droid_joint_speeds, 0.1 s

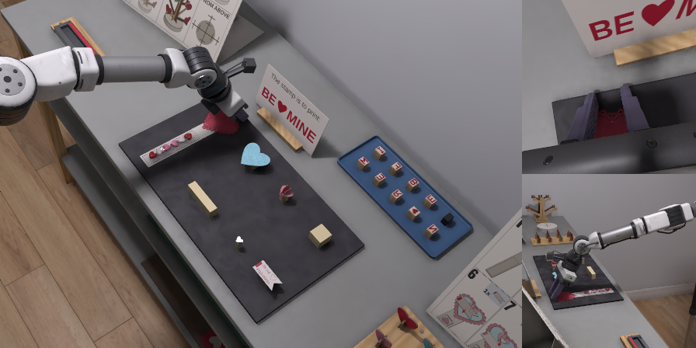R joints -25 92 119 45 75 43 -17, 1029 54 25, 49 -5 -87, -6 -100 2, 30. Torso joints 629. Base. Camera 420 -573 1040, 43 37 -82, 74 -66 9

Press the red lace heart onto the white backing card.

[-0.02, 0.05, 0.00, 0.06, 0.00, 0.02, -0.03, 0.72, 0.000, 0.000, 0.000, 0.00]
